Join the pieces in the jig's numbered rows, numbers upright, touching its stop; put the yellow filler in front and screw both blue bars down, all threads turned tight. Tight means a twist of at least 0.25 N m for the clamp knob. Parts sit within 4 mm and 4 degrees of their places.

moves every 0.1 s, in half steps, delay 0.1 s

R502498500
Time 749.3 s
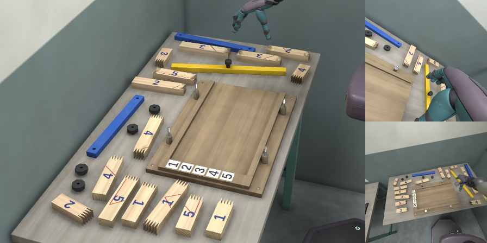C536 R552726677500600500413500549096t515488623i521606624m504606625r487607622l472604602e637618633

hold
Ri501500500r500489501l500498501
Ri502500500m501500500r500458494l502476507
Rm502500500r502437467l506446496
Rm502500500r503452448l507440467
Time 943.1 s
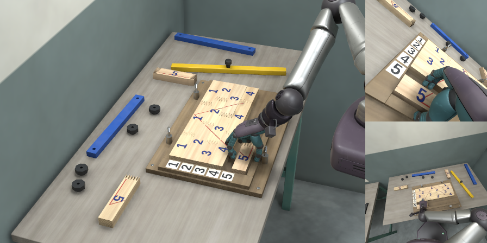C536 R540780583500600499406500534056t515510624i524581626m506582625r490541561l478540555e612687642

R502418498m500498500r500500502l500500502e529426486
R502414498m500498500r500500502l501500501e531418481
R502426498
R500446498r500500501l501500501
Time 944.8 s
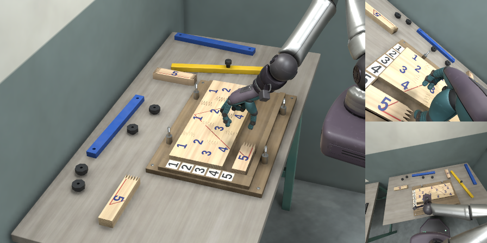C536 R536761601500600499406500534053t515513624i524581626m506581625r490540566l479539560e614670656

B546449500
B546449500
B545451501
B542454501
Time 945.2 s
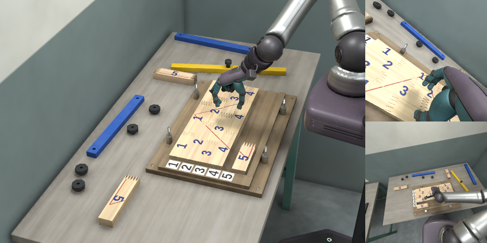C536 R530761629500600499406500534053t515513624i524581626m506581625r490540566l479539560e608670683

B538459500
B532465500
B525473500
B517481500
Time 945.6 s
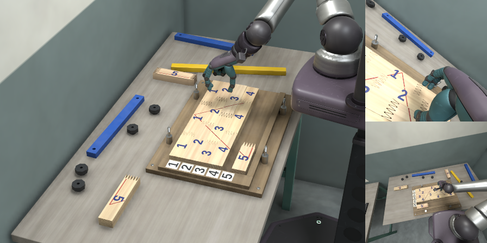C536 R525761652500600499406500534053t515513624i524581626m506581625r490540566l479539560e603670706

B509490500
hold
hold
hold
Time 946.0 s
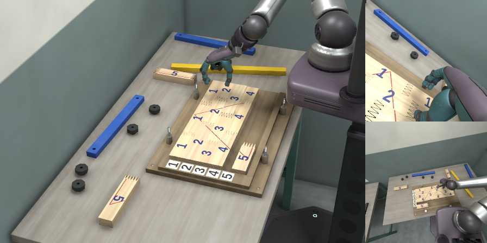C536 R523761659500600499406500534053t515513624i524581626m506581625r490540566l479539560e601670713

hold
hold
hold
hold
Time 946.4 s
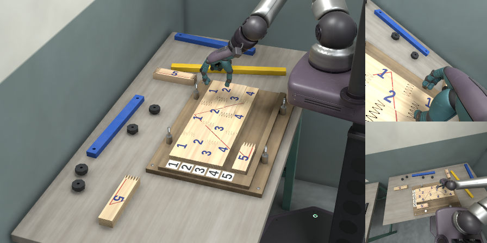C536 R523761658500600499406500534053t515513624i524581626m506581625r490540566l479539560e601670713

hold
Re490468484
Re483440469
Re475418455
Re474416449
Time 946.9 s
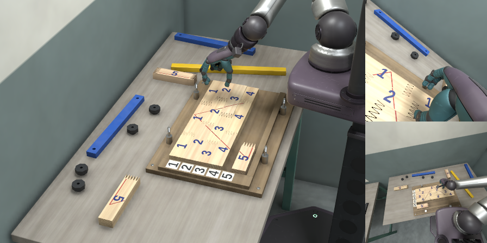C536 R523761659500600499406500534053t515513624i524581626m506581625r490540566l479539560e600666711

Re472418445
Re473424443
R500498502500498500500t500497500i500504500m500504500e476432446
R494498513500490500500e494450461
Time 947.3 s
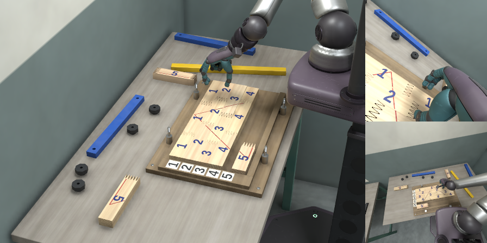C536 R523761659500600499406500534053t515513624i524581626m506581625r490540566l479539560e595653703

R483498528500478500500t500497500
R465500553500456500500
R451500577500438500500
R438500595500424500500
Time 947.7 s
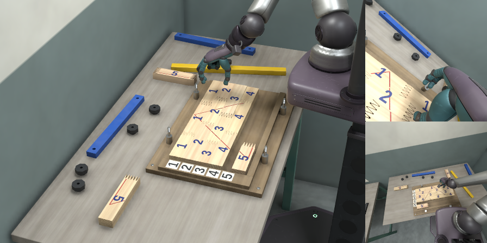C536 R521761662500600499403500524060t515510624i524584626m506584625r490540566l479539560e596646698

R430498606500416502500
R426494609499410504500
R425492611499408504500
R429494612500408500500
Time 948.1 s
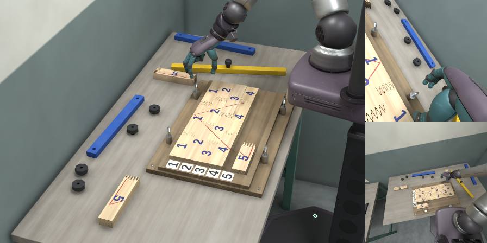C536 R509762678500600499402500480060t515510624i524584626m506584625r490540566l479539560e588639689

R433498613500410500500
R433500613502410498500
R433508611500412500500
R437528601502418500500
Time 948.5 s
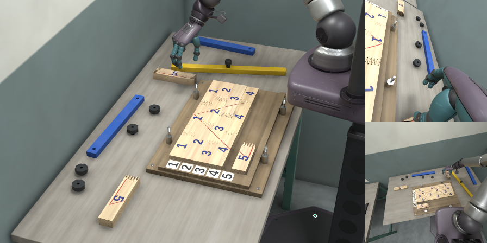C536 R497761696500600499425499434060t515510624i524584626m506584625r490540566l479539560e575649692

R445552588500430500500
R461582563500450500500
R477598539500468500500
R491590519
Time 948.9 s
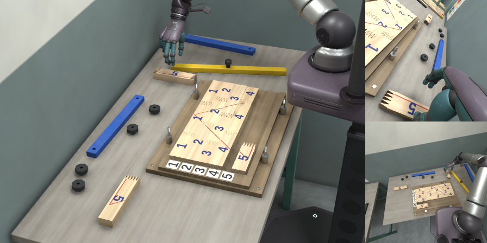C536 R487770712500600499460499408060t515510624i524584626m506584625r490540566l479539560e559678700

R497568506502494500500
R500538502
hold
hold
